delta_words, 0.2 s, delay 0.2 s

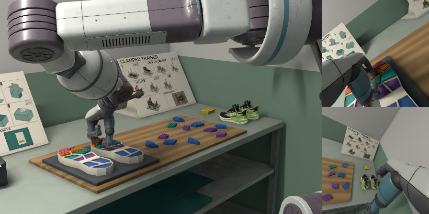R 389 205 1727, 0 100 0, -31 0 95, 119, tips 21 -14 152, 30 130 154, 6 130 155. L -203 485 1405, 0 100 0, 72 -1 -70, 10, tips 24 -37 133, 26 -79 135, 9 -56 78. Base. Camera 539, 0 24 97, 100 0 0

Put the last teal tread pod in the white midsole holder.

R right 0 L right 9 up 22 away 15 cw 6 open 9t500506500i499493500m500502510 B500500500
